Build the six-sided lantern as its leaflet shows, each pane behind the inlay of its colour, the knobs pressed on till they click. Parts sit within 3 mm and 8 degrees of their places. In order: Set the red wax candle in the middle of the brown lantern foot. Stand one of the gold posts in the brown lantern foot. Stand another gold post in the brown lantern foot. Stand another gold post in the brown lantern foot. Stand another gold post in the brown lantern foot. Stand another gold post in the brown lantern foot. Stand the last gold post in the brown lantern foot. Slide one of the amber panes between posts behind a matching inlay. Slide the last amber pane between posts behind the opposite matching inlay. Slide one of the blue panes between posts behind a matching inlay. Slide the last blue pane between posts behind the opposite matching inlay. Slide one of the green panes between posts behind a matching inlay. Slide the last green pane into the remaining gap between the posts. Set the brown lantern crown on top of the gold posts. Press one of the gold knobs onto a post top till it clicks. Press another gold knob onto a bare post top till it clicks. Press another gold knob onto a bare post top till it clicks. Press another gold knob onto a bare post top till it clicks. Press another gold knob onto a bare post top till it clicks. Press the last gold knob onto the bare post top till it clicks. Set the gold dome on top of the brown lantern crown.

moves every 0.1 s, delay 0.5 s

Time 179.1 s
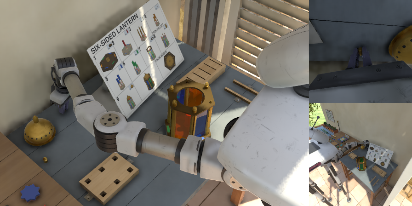C546 R415777506481598508459500409012e469708423

R543472483
R544473484e499485477
R546474486e500486483
R548475488e501486488
R549476490
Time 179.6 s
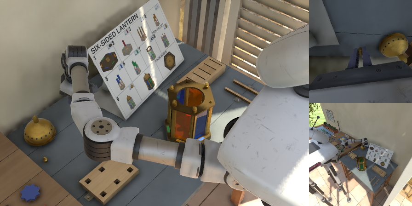C546 R434757497481598508459500409012e466696405

R549477492
R549478494
R550479497
R552480498
R552481500
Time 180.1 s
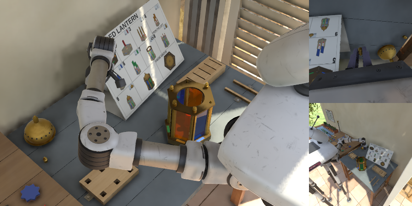C546 R458743490481598508459500409012e466688396

R552482502
R553483506
R552486507
R552488509
R552491512
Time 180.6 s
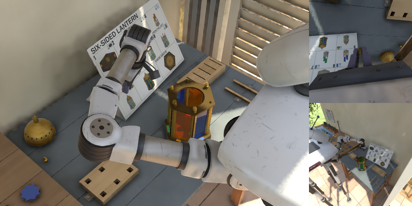C546 R485732488481598508459500409012e468679399

R550497515
R545504515
R531511511
R517515507
R507511503
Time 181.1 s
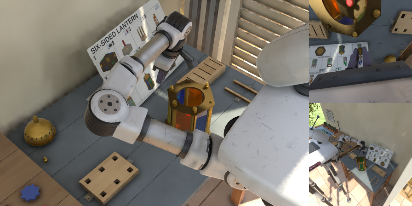C546 R512724493481598508459499409012e473671415

R502504501
hold
hold
R500502500
R500504500
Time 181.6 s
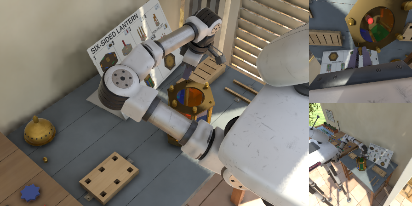C546 R527729498481598507459499409012e477671427

R500506500
R500507500
R500508500
R500508500
R500507500
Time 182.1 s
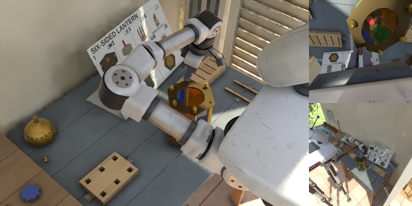C546 R527730498482598508459500409012e477671427

R499507500
R499504500
R499502500
R499500500
R499497500
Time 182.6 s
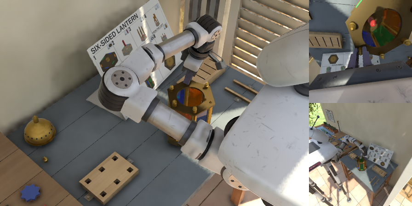C546 R527733498482598508459500409012e477673428

hold
hold
R500498500500500500500
hold
hold
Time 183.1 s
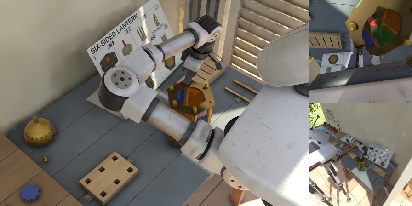C546 R527733498482598508459500409012e477673428

R500499500
R500500500500500500520
hold
R500500500
hold
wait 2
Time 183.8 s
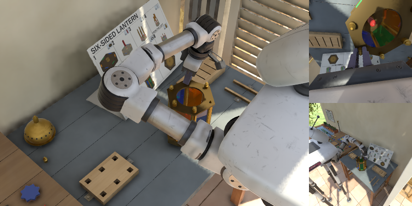C546 R527733498482598508459500409012e477673428

hold
hold
R500488500e500498499
R497477499500499500500
R489476496500497500500
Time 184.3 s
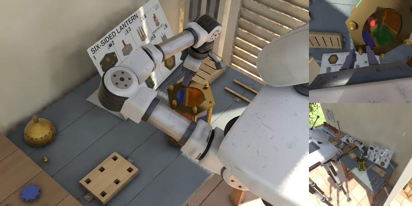C546 R527733498482598508459500409032e477673428

R478482491500495500500
R464491486500493499500
R454499482500492499500
R450506480499492500500
R450510480499492500500
R451512480500491500500
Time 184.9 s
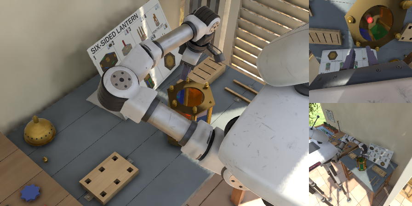C546 R522724497482598507463500407032e476670423

R451514480500491500500
R451515480500491500500
R451516480500491500500
R452518480500491501500
R452518481500491501500
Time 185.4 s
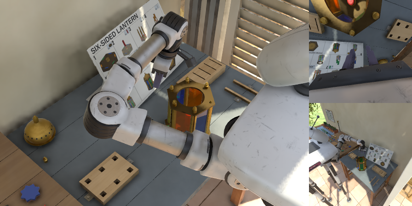C546 R497727486482598504478500403032e470674402

R453519481499492500500
R453519481500492500500
R453520481500491501500
R453520481500491501500
R454521482500491501500
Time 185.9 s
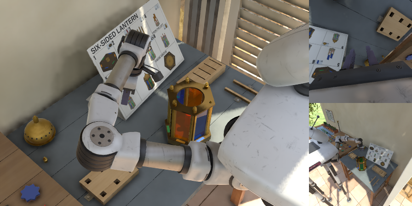C546 R471736475482598501494500400032e468681386

R454522481500492501500
R454523481500492501500
R454523482500491501500
R456525482500491501500e498517499
R456526482500491501500e498519500
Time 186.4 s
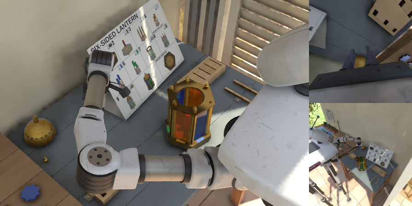C546 R446747465482598498510500401032e467687377

R457527483500492501500
R461528485500492501500
R471526489500494501500
R483521493500496501500
R492511497
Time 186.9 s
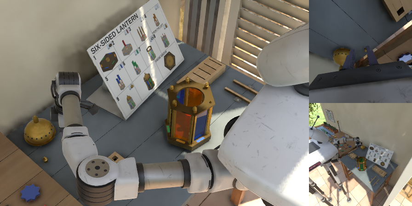C546 R422760454481598494526499403032e467695375

R498504500500499501500
R500500501
hold
R500501500
R501509500
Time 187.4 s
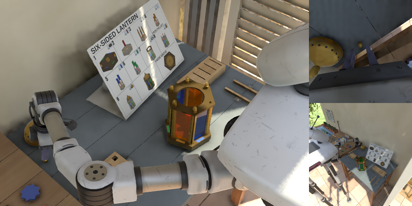C546 R408772449481598492535499406032e466702377

R501518500
R501519500
R500515500
R500508500
R500503500
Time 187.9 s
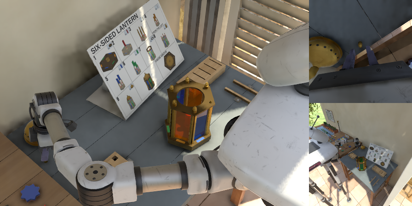C546 R408774449481598492535500407032e466703378

hold
R500500500500500500468
hold
hold
hold
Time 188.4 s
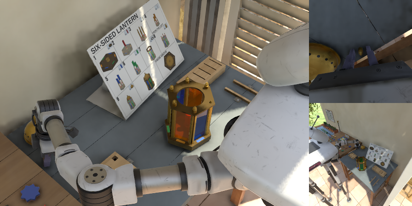C546 R409780449481598492535500406032e466706378

hold
hold
hold
hold
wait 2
R500486500
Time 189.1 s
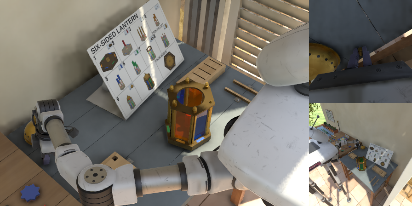C546 R409780449481598492535500406012e466706378

R501472501
R504462500
R510459500
R524461500
R537464500
R545469500e506483483
R548472502e506485485
R549476503e505486490
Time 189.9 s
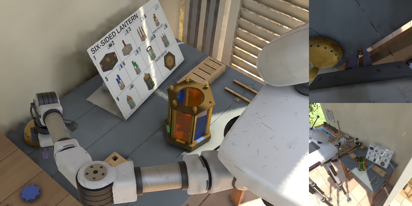C546 R410768449480598492535500406012e466698376

R551477504
R552479504
R552480505
R552481506
R553482507
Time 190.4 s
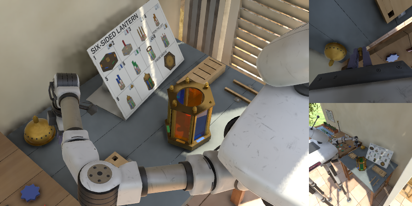C546 R431750450480598493535500406012e470688368

R553483507
R553484508
R553485510
R554485511
R554486511
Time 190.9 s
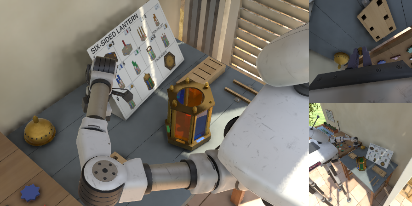C546 R458739453480598492536500407012e471680368

R554487511
R554488513
R554489514
R554490514e505487545
R554491515e501501552
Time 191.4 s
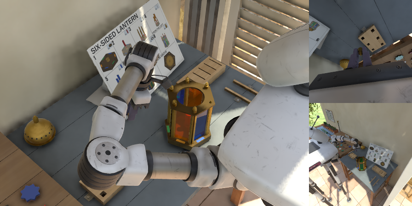C546 R486730457480598492536500407012e472672378

R554494516e505501556
R553497517e512495556
R552502517e514502558
R547507516e515508555
R533514512
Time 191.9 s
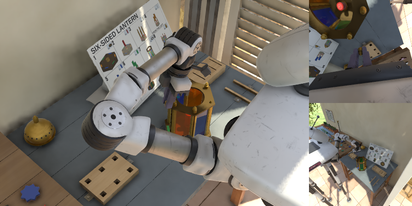C546 R515724464480598492536500407012e473665400

R519516508
R508511503
hold
hold
hold
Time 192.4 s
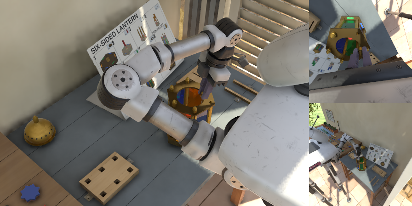C546 R541725473480598491536499407012e480666428

R500502500
R500504500
R500506500
R500507500
R500508500
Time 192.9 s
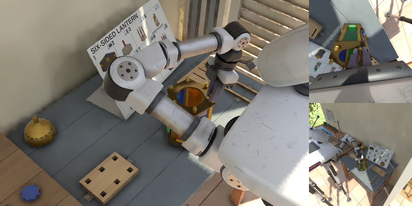C546 R544729474481598492536499407012e481667430

R500508500
R500507500
R500506500
R500504500
R500501500
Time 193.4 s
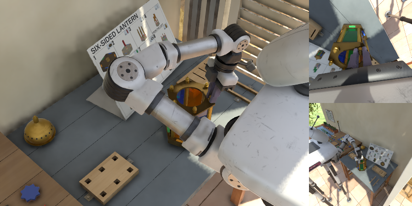C546 R544732474480598492536499407012e480668431

R499499500
R499497500
hold
R500497500
hold
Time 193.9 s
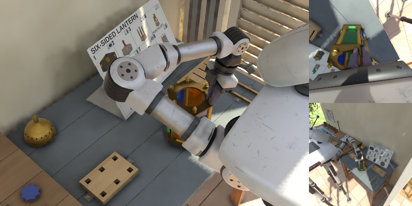C546 R545733474480598492536499407012e481668431

hold
R501499500
R501501500500500500519
hold
hold
hold
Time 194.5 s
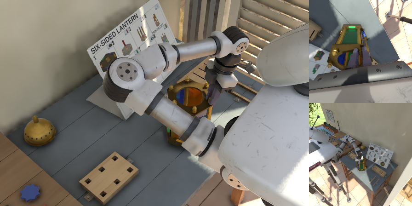C546 R544733474481598492536499407012e480668431

hold
hold
hold
hold
R499489500
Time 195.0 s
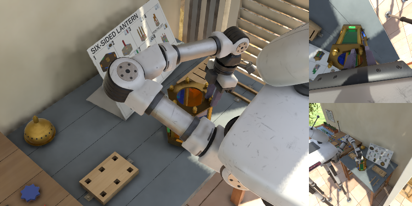C546 R544733474481598492536499407031e480668431

R496478501
R485478501500500499500
R471485501500500499503
R457491501500500498500
R448495501501500498500
R445498501
R446501501501500499500
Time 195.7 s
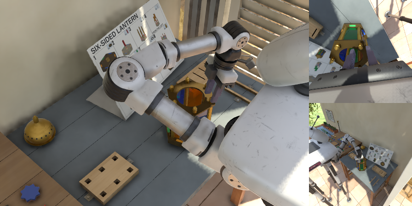C546 R540725475482598492536499407031e479666428

R446502502501500498500
R445503502501500498503e493510468
R445504501e496505472
R446505501501500499500e497507477
R447506502501500498500e499502478
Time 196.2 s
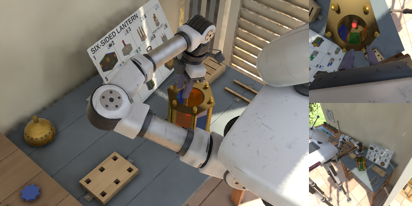C546 R516724475485599494536499407034e471674408

R446506502e502495482
R446506502501500499500e501499488
R446507502501500499500
R446508502501500498500
R446509502
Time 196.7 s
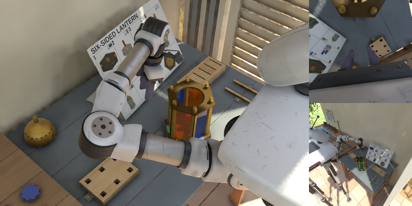C546 R487726476489599495535499407037e468678393

R447509502501500499500
R447510503501500499500
R447511503501500499500
R448512502501500499500
R448513502501500499500
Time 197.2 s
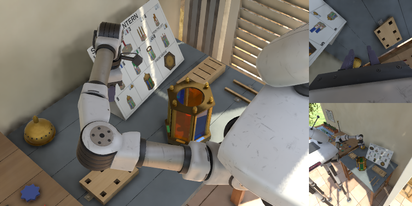C546 R457730476493600496535499407037e467681389

R448515503501500498500
R449516503
R450518503501500499500
R453521504501500499500
R458524504501500499500
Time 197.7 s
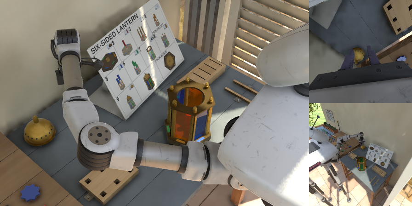C546 R429736476496600498535499407037e466687396

R470525503
R481523502501500500500
R491515502
hold
hold
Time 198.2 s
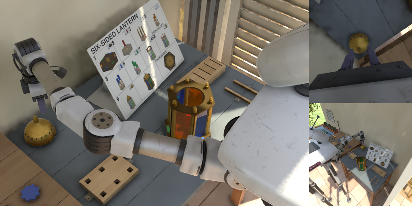C546 R403747477500600499535499406037e468694415

hold
hold
hold
R500512500
R501523500
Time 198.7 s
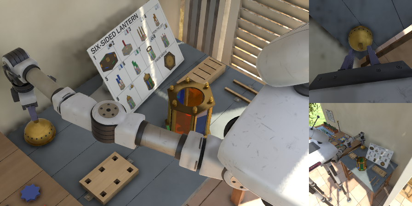C546 R398753477500600500535500406037e470698423

R501525500
R500518500
R500509500
hold
R500500500
R500500500500500500462
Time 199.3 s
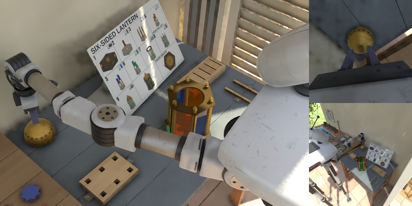C546 R398762477500600500535500406037e469701422

hold
hold
hold
hold
hold
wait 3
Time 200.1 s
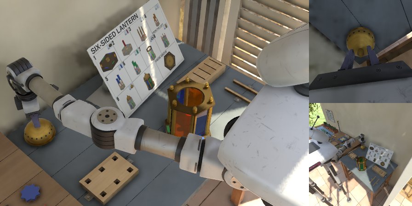C546 R398763477500600500535500406026e469702422

hold
R500490500500497500500
R500478500500493500500
R500469501500488500500
R500466501500483500500
R500465501500481500500
R502465500500481500500
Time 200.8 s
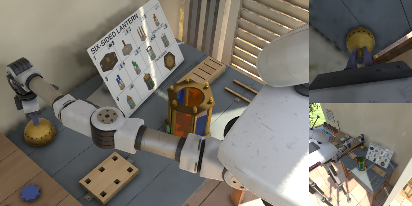C546 R398763477500600500536500407017e469702422

R507467500500481500500
R513470499500481500500
R520474500500481500500
R526477500500481500500
R529480501500481500500
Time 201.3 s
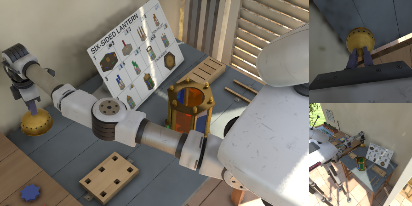C546 R398746478500600500560500420017e470693424

R530482501500480499500
R531484501500480499500
R531485500500481499500
R532486500500481499500
R532487501500481500500
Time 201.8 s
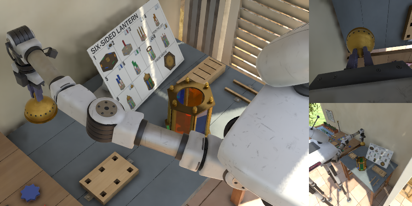C546 R408732478499600499584500446017e468686411

R532488501500481500500
R532488501500481500500
R533488501500481499500
R533488501500481499500
R533490500500480500500
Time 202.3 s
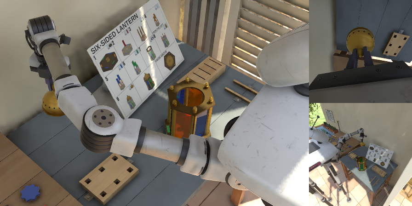C546 R424724478500600499598500479017e468680401

R533490501500480500500
R533490501500481500500e502493494
R533491501500481499500e502493495
R532492500500481499500
R533491501500481500500
